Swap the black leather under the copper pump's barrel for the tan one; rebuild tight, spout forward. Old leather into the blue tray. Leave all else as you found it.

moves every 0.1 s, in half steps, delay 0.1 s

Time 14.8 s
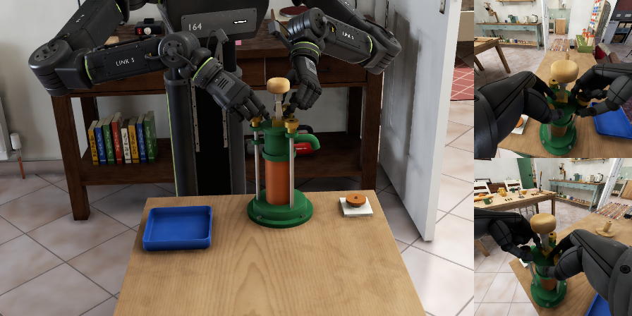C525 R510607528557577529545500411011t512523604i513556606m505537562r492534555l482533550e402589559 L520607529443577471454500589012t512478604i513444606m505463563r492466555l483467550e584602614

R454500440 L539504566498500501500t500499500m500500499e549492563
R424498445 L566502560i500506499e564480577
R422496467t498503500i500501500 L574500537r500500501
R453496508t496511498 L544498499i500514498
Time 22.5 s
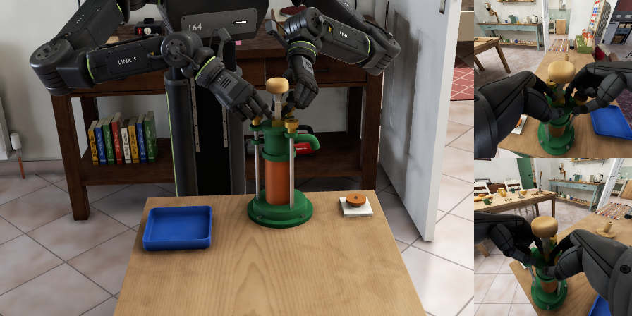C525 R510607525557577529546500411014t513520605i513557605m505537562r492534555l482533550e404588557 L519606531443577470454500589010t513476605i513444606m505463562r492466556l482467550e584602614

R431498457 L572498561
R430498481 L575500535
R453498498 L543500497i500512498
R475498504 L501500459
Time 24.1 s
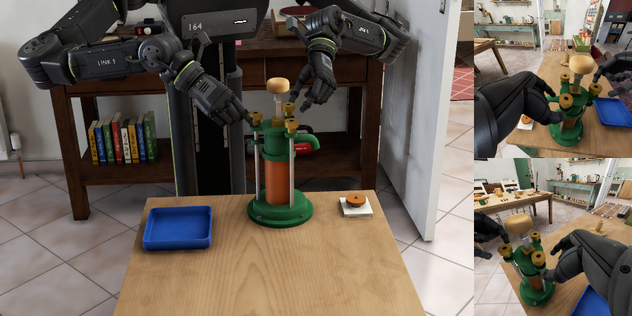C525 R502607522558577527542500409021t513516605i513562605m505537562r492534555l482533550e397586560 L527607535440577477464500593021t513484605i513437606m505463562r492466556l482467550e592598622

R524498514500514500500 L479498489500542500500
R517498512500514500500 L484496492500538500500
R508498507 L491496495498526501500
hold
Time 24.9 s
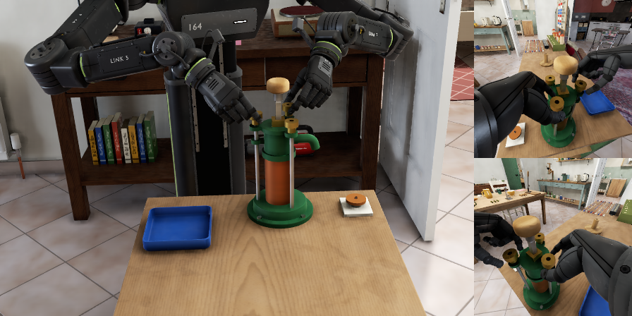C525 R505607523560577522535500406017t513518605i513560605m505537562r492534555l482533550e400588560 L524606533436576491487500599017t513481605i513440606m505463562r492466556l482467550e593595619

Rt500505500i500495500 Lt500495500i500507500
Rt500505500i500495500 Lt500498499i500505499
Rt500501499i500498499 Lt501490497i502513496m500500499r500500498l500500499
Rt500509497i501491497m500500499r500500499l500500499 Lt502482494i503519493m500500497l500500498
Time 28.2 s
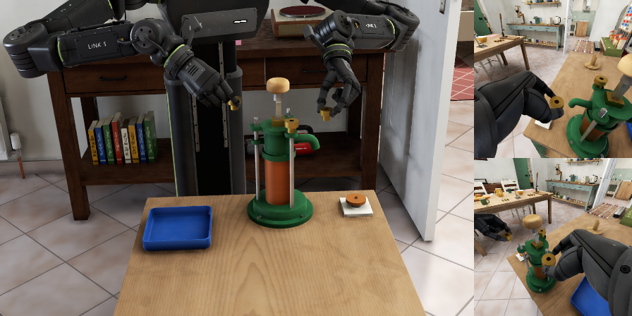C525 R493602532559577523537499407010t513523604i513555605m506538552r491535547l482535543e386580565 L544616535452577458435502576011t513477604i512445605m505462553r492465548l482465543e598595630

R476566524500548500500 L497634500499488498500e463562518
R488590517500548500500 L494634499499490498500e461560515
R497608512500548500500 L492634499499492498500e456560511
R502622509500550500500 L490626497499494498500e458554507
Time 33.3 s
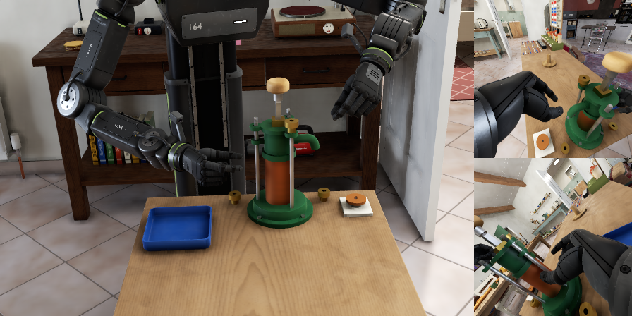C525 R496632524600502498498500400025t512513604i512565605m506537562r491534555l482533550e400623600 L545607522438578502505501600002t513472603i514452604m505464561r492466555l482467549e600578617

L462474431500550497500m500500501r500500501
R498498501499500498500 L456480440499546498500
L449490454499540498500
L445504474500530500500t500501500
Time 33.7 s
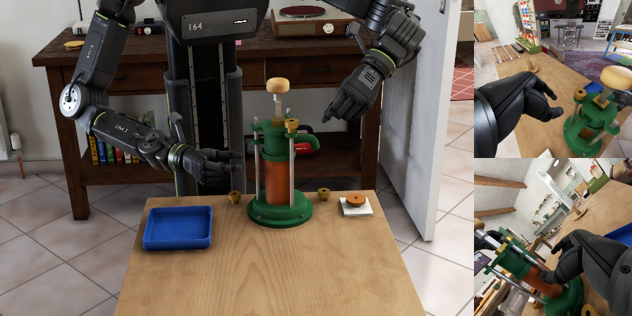C525 R496632524600500499499500400025t512513604i512565605m506537562r491534555l482533550e401624601 L539604511441579520532500595009t513476604i513445605m505464562r492466556l482467550e587577599

L445518497
L456522511
hold
R502498503
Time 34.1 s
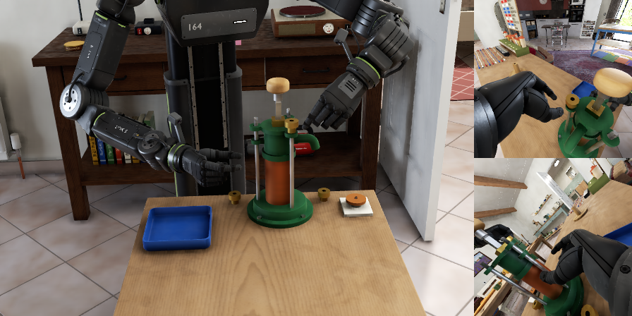C525 R496632524600500499499500400025t512513604i512565605m506537562r491534555l482533550e402624601 L530607510444579526542500591009t513476604i513445605m505464562r492466556l482467550e579578593

hold
hold
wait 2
Rt500498501i501504501m499500504r500500501
Rt500491501i502511501m499501517r500498510l501499503
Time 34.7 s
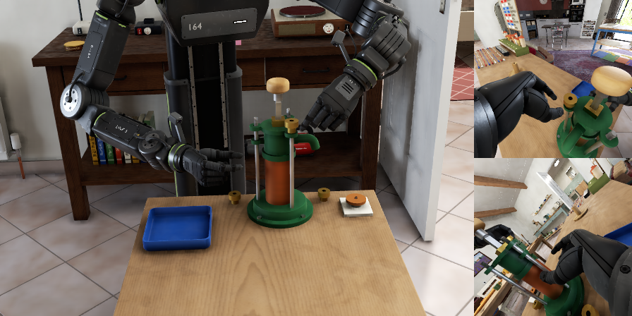C525 R496632524600500499499500400025t512513604i512565605m506537562r491534555l482533550e402624601 L530607510444579526542500591009t513476604i513445605m505464562r492466556l482467550e579579593

Rt500483500i504518500m498519535r499507532l501501522
Rt500480499i504517499m498546538r498537545l498520539
Rt500484498i504513498m499546526r498552536l493549534
Rm500536508r499545516l493551516
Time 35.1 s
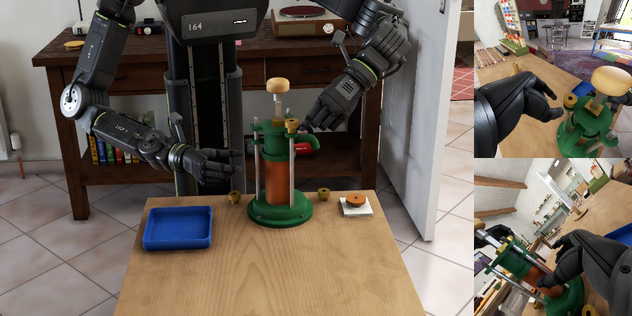C525 R496632524600500499499500400067t512495604i516585605m503564603r490550596l481539581e402624601 L530607510444579526542500591009t513476604i513445605m505464562r492466556l482467550e579579593

Rm500517500r500525502l496537498
Rr500512498l500514495
R503498500t500502501i500499500m500501500r500505499l501503499 L495498504
R521498501r500502499l501501499 L485498509
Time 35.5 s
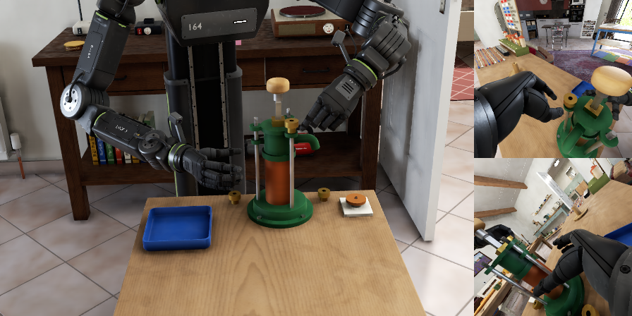C525 R496632524600500499499500400080t512489603i518588605m503589605r489586603l476585587e402624601 L530607510444579526542500591009t513476604i513445605m505464562r492466556l482467550e579579593

R541498501i500499500m500497500r500498500l500501500 L467498516e504498502
R558498500t501505501i500499500m500498500 L435498520
R564498501t501516503i500494501m500494500r500497500l500499500 L413498524
R566498500t500504501i500502499m500499500 L430498534
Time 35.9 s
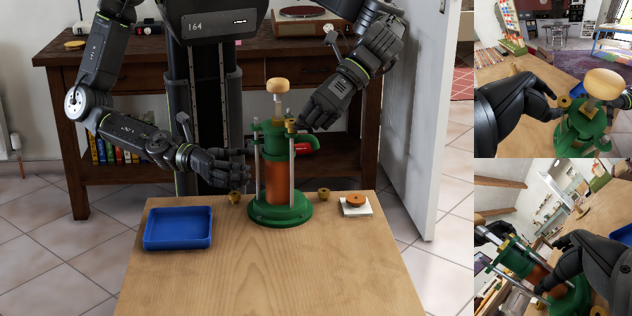C525 R501632524600500499499500400080t512492604i518583606m503587605r489587602l477585587e405625599 L526607512444579526541500591010t512477604i513445605m505464562r492466556l482467550e580579593

R563496500t500514502i500499500m500496500r500497500l500498501 L468500537t503494499
R562496498t500495499i500508498m500499500r500499500 L533498523
R560496502t500498499i500504498m500496500r500496500l499499500 L579498504
R544498501t500496498i500505498m500495500r500496500l500495502 L591498480t500503501
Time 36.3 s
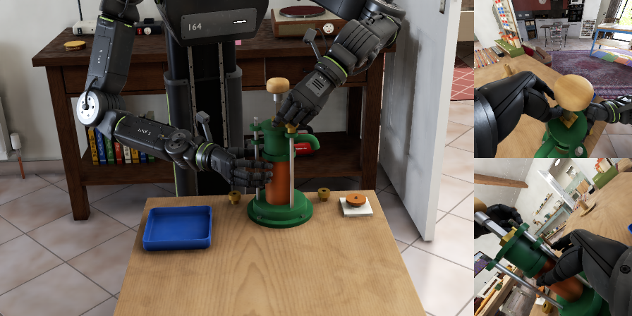C525 R512632523600500499499500400064t513504606i518578607m503583605r489584602l477582589e414627597 L519607516444579526541500591007t513474604i513445605m505464562r492466556l482467550e582580595

Rm500495500r500496500 L575500463
R508500501t500502499m500495500r500496500l500494501 L526500462i500512498
R502498503t500504500i500503498m500495500r500496500l499495500 L468498474
Rt500505500i500508498m500495500r500496500 L420496501i500502500e479496483
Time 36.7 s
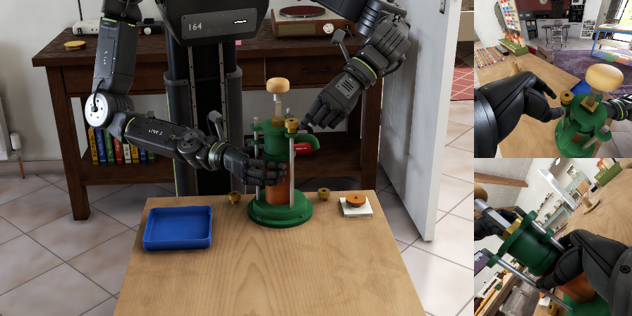C525 R518632523600500499499500400066t513500604i517580607m503578605r489579602l478574592e418628595 L531607512443578526542500591010t513477604i513444605m505464562r492466556l482467550e581579594

Rt500506500m500495500r500496500 L403496525
Rm500495500r500495500l500503500 L430498544i500499500
Rt500505500m500495500 L467502546t506491499
Rt500501500i500499500m500499500r500499500l500502500 L531500527t502494499
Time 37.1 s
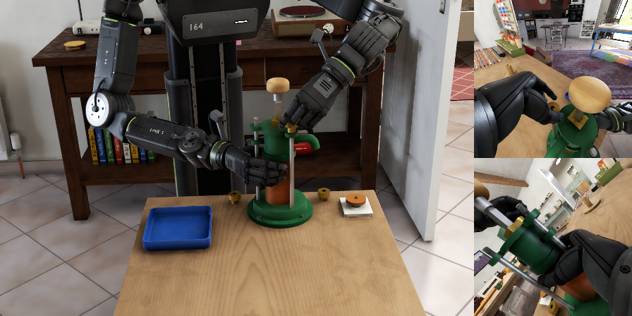C525 R518631524600500499499500400061t513506604i517587605m503572605r490574602l476573592e418628595 L519607514444579526542500591014t511481605i513445605m505464562r492466556l482467550e579579593

Rt501521498i500489503m500495499r500501500l500501500 L578500506t500498500
Rt503539490i500479503m500490498 L591500480t499502501
Rt504549482i499473502m500486497 L575498463
Rt504546483i500480501m500484497r500492499l500498500 L526500462i499513499
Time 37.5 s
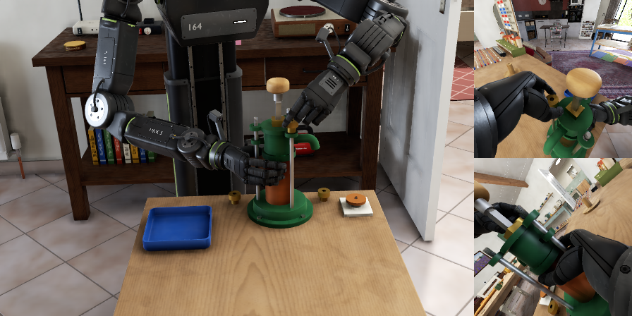C525 R518631524600500499499500400054t513509605i517579607m503572605r489574602l477575592e418628596 L525607516444579526542500591014t513476604i514434606m505464562r492466556l482467550e583579596

Rt504546481i500484499m501480495l500498501 L466498473
Rm501479495r500491499l500498501 L418498498499500498500i500502500e477496480
Rr501491500l500498501 L402498523
Ri501486500 L430498544i500499500
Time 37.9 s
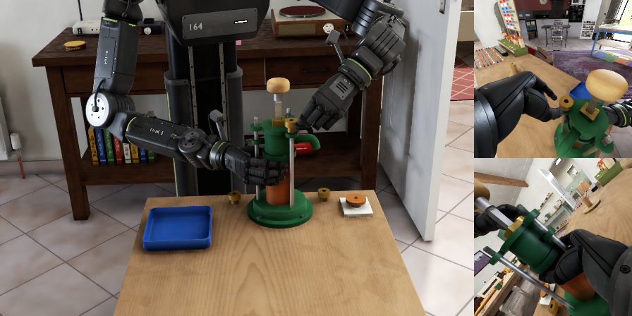C525 R518631524600500499499500400049t513511605i516573607m504572605r489573602l476574592e418628596 L526607511444579526542500591010t511478605i513446605m505464562r492466556l482467550e578578592

L467502546t506491499
L532500526t503494499
Rl500499500 L578500506
L590500479t500501500
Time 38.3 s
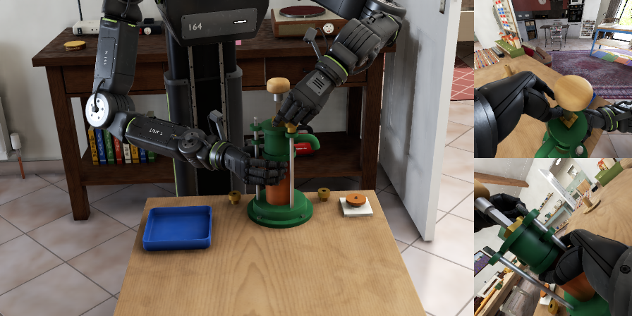C525 R518632524600500499499499400049t514511605i517573607m504572605r490573602l477574592e418628596 L519607517444579525541500591007t513474604i513445605m505464562r492466556l482467550e582579595

L573500461t499502500
L525498463i499513498
L466496476
L417498501i500501500
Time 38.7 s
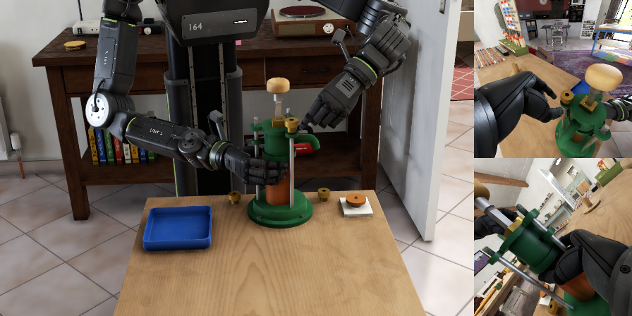C525 R518632524600500499499499400049t514511605i517573607m504572605r490573602l477573592e418628596 L531607512444578526542500591010t513476604i513444606m505464562r492466556l482467550e581578594

L404498523e494502495
L429498542
L467502543t507491500
Rt502546481 L531500527t503494500
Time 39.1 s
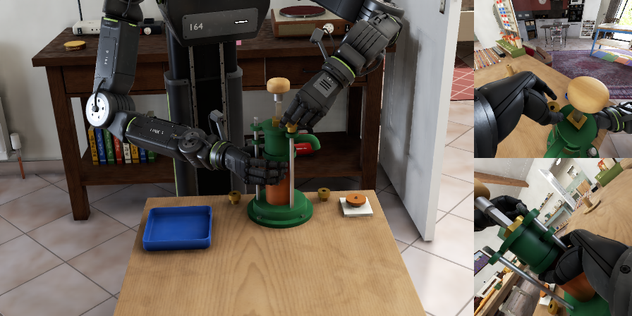C525 R518632524600501499499499400049t514511605i517573607m504572605r490573602l477573592e418628596 L519606514444579526542500591014t510481604i513445606m505464562r492466556l482467550e579579593

L579498504t501499500
L590498479
L573498461
L525498463i500513498
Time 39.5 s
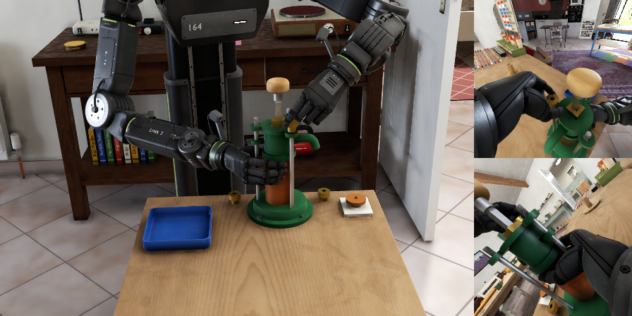C525 R518632524600500499499499400049t514511605i517573607m504572605r490573602l477573592e418628595 L528606514444579526542500591014t513476604i513436607m505464562r492466556l482467550e582579595

L466498476t499500500i500506499
L417498501i499501499e477500483
L403498525i499499500e494500495
L429498542i500499500
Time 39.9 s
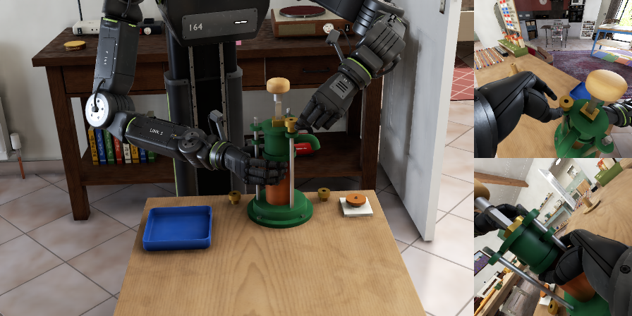C525 R518632524600500499499500400049t514511605i517573607m504572605r490573602l477573592e418628595 L524606511444579526542500591014t508481604i513446605m505464562r492466556l482467550e579578592

L467502546t507491500
L532500526
L579498504t501498500
L590498479
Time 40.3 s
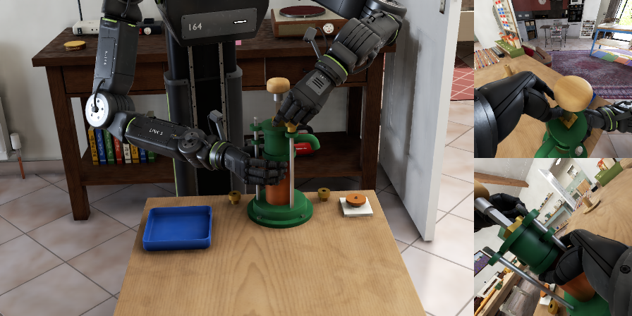C525 R518632524600500499499499400049t513511605i517573607m504572605r490573602l477573592e418628596 L519606517444579525542500591008t513475604i513445605m505464562r492466556l482467550e582579595

L573500461t499501500
L523500462i499513498
L466498476
L417498501i500501500
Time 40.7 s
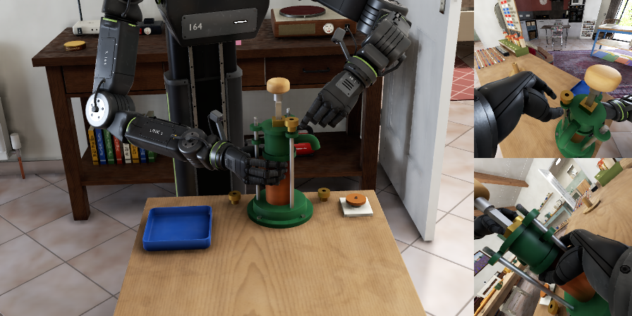C525 R518632524600500499499500400049t513511605i517573607m504572605r490573602l477573592e418628596 L531606512444578526542500591010t513476605i513444605m505464562r492466556l482467550e581578594

L403498525e495502496
L431498541
L467502543t506491499
L532500526
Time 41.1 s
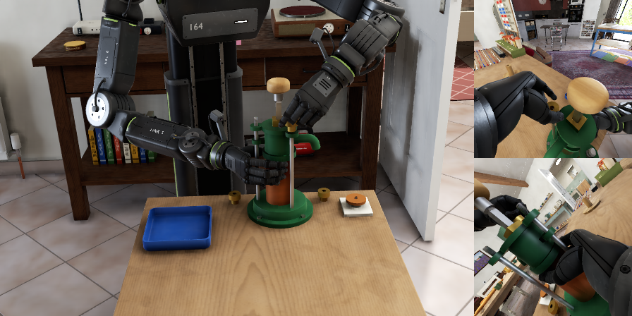C525 R518632524600500499499499400049t513511605i517573607m504572605r490573602l477574592e418628595 L518606515444579526542500591012t512479605i513445605m505464562r492466556l482467550e581578594

Rt502546481i502487500m499480496r500492499l501500500 L576498504t501499500
L580498476
L563500457t499501500
L537500463i500512498
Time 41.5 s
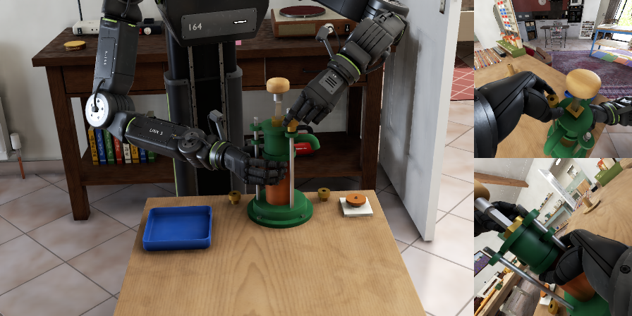C525 R518631524600500499499500400049t513511605i517573607m503572605r490573602l477574592e418628596 L525606515444579526542500591015t513476604i513435607m505464562r492466556l482467550e583579596

Li500506499
L500498493i500501500
hold
hold
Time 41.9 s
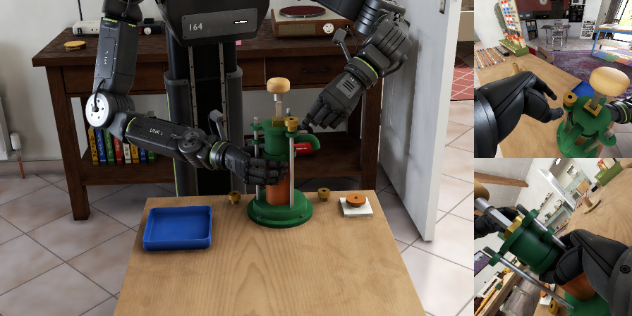C525 R518631524600500499499500400049t513511605i517573607m503572605r490573602l478574592e418628596 L531606511444579526542500591009t513477604i513446605m505464562r492466556l482467550e580578593

Rl499499500
hold
hold
L496498501
Rr500491500l500498501
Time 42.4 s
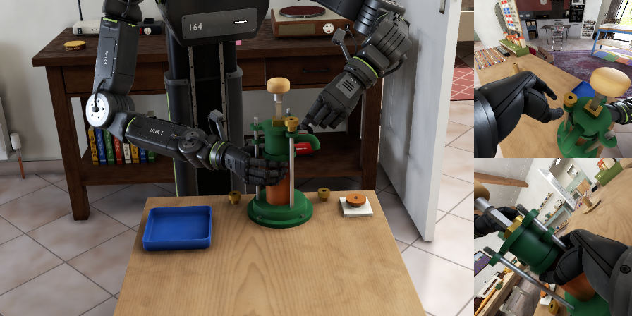C525 R518631524600500499499500400049t513511605i517573607m503572605r490573602l477574592e418628596 L530606511444579526542500591010t513477604i513445605m505464562r492466556l482467550e580578593

hold
L497498502
Rl500499500
hold
hold
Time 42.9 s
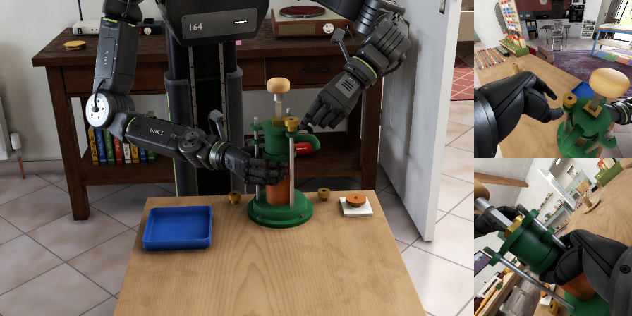C525 R518631524600500499499500400049t513511605i517573607m503572605r489573603l477574592e418628596 L530606511444579526542500591010t513477604i513445605m505464562r492466556l482467550e580577593

L483500508
L463500514
L430498521
L410498524e492500493
L430498531
